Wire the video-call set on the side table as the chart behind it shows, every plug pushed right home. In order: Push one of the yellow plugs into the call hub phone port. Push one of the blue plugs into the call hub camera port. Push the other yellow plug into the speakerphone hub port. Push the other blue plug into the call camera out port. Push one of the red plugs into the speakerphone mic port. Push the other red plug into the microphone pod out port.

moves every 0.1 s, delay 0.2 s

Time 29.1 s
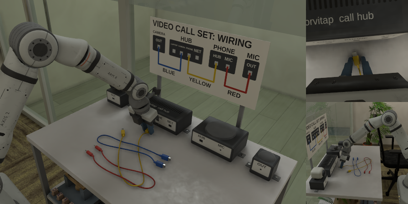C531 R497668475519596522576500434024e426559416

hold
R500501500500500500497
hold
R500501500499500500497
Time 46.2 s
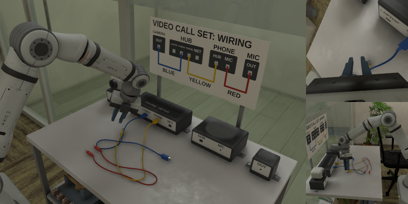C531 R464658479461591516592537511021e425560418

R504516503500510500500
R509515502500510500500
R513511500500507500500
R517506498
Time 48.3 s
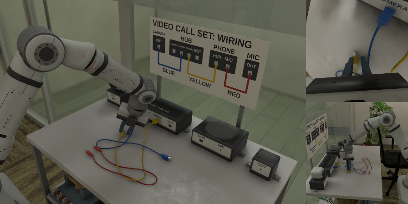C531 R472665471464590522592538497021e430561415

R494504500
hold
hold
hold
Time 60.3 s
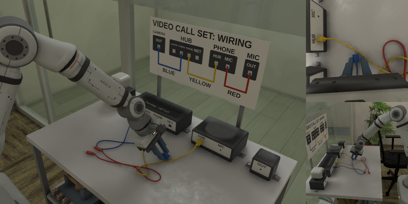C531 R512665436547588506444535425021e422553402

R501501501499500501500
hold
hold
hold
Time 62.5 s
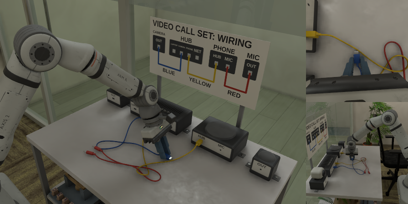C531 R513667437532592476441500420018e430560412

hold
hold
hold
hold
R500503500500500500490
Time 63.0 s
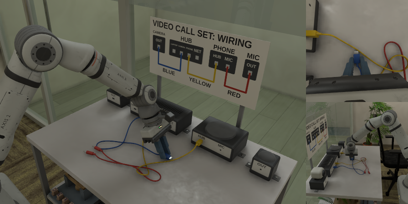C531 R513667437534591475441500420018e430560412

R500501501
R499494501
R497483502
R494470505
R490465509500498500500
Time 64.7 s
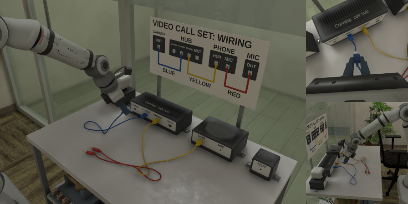C531 R471647482537591521552499414017e401547406

R461510544500488501500
R462512544500488501500
R465513544501488500500
R470513541501488500500
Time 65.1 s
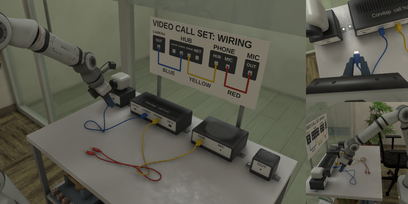C531 R454651501531591527567499426017e399550415

R482514536500492500500
R495514529500496501500
R505513521501498501500
R509510514501499500500
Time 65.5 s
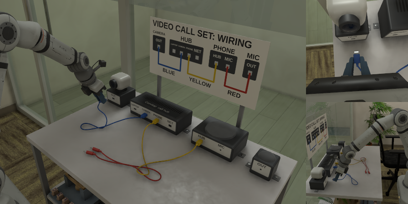C531 R446657516528591531575499434017e400554426

R506505507
hold
hold
hold
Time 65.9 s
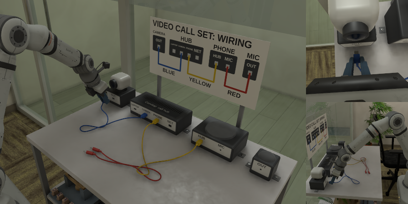C531 R448660520527591532576500435017e402557430

R505501502
R509502505
R509502506
R506500506
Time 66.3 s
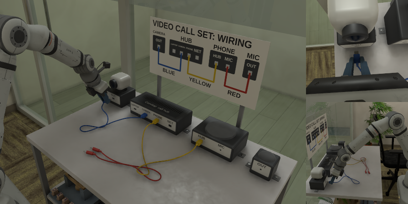C531 R450660521527591532576500435017e403558431

R505499505
R505500505
R505500505501500499500
R505501506
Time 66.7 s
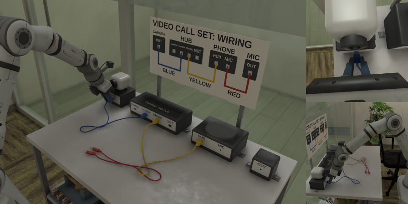C531 R452660523527591532576500435017e404559432

R507501507502500498500
R507501508
R506501506502500499500
hold
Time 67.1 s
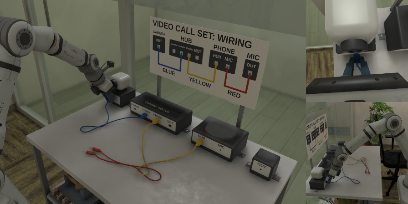C531 R453660525528590532576500435017e405560433

hold
R503500503
R502500501500500500500
R500500500
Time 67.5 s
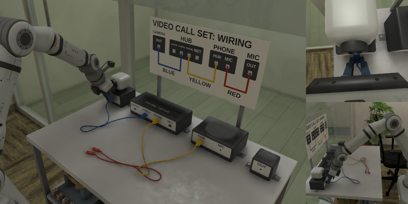C531 R453660525528590533576500435017e405560433

R499500498500500500500
hold
hold
R499500498499500501510
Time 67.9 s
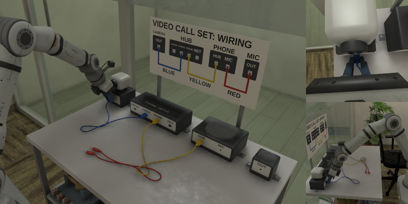C531 R453660525528590533576500435017e405559433

R499500498499500501506
hold
hold
R499495498
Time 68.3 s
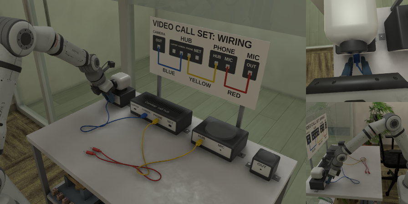C531 R453660524527591532576500435023e405559433

R496487496
R493480490500498500500
R492476483499494499500
R494480475499486499500
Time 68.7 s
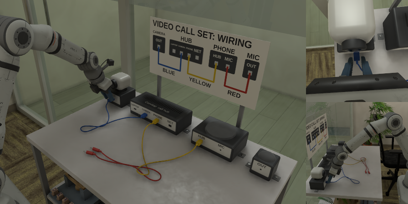C531 R452656523527591532576500435023e404558431

R497490467498476500500
R500498462497469500500
R500502460496466499500
R499502459496465499500
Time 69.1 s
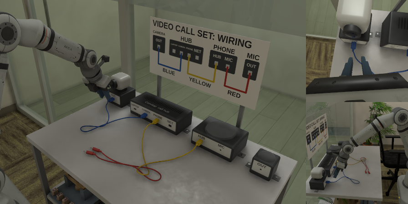C531 R449650509516591537593498463023e401551417

R499503456496463499500
R499503451496460499500
R499503448496457499500
R499503446496455499500
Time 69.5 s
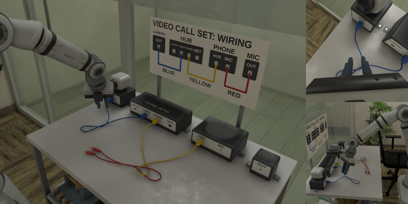C531 R449652490497593536598496517023e402548407

R500504445495455499500
R500504444495456499500
R501506444496461499500
R502508446497472499500
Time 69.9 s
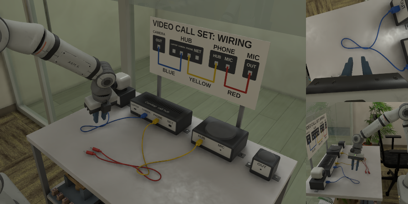C531 R449653466478595523568498574023e404547401

R502508453497484500500
R502507466
R501506480
R501503491499499499500
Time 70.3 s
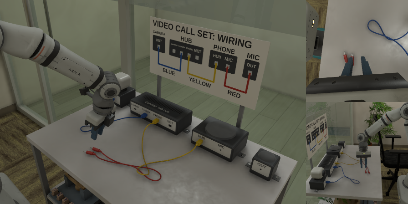C531 R450656447473595514545500589023e404546397

hold
hold
hold
R501507501
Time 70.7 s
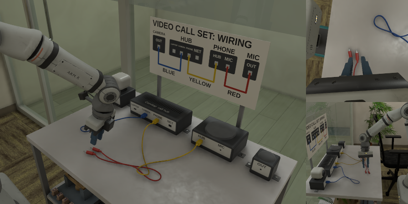C531 R450657445474596513545500590023e403546396

R501514502
R501521502500501500500
R501522502
R500517500
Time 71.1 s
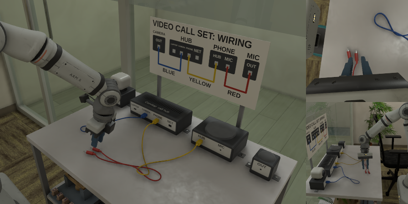C531 R450662446474596513545500589023e407547398

R499511499
R499506498
R499503497
hold
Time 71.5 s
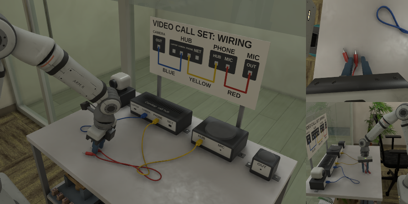C531 R450668446474596513545500589023e409548400

hold
hold
hold
R500500500500500500477
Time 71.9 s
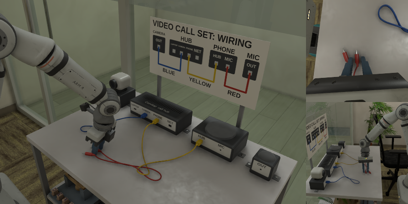C531 R450668445474596513545500589023e409548400

hold
hold
hold
hold
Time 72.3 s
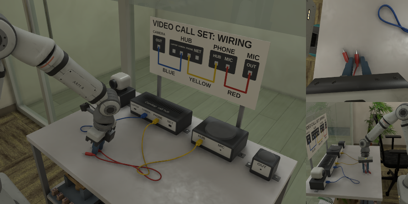C531 R450668445474596513545500589012e409548400

hold
R500498500
R501491501
R504481501
R509472502
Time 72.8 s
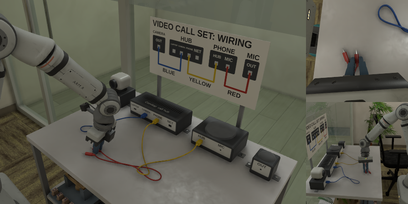C531 R450667445474596513545500589011e409548400

R514467503500502500500
R523472506500515500500
R531481507500529500500
R537489508500536501500
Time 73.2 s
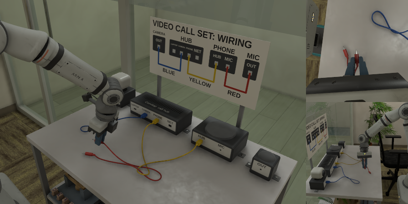C531 R455655446475596514549500587011e406546397

R541492508500537500500
R543494507500538500500
R542495504500538499500
R542496500500536499500
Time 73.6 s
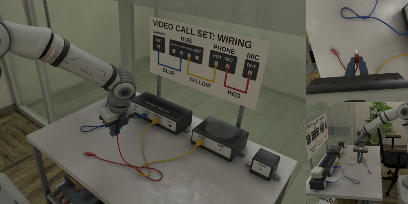C531 R471650450485596525586501551011e411548397

R542497497500534500500
R547500492500528500500
R551502486500522499500
R552504479500519499500
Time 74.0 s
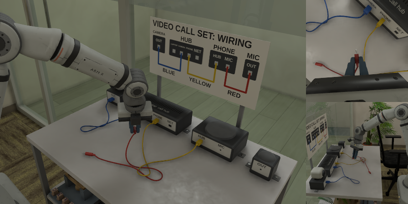C531 R489649449499596529600501501011e417550398

R551505475500519500500
R552506473500519500500
R552506473500518499500
R551506473500518499500
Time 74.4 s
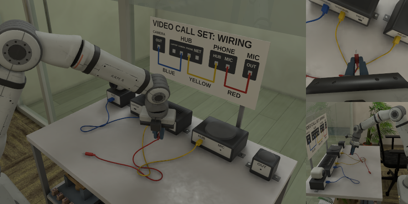C531 R512651441507596528596501472011e430556397

R551507473500518499500
R550508475500518499500
R547508480500517499500
R538510491500512500500
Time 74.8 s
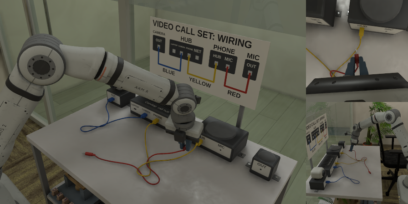C531 R534654429515596525585501447011e443564395

R529512502500506500500
R520511509
R513509511500501499500
R507506507
